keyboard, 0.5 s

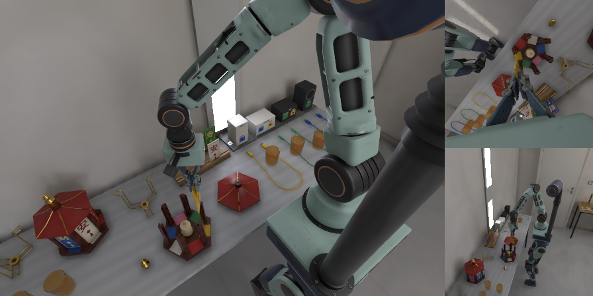R -122 579 421, 0 100 1, -100 0 0, 2. Base. Camera 873, -5 71 70, 100 7 0

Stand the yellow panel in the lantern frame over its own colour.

> d4 f10 s11 q2 x2
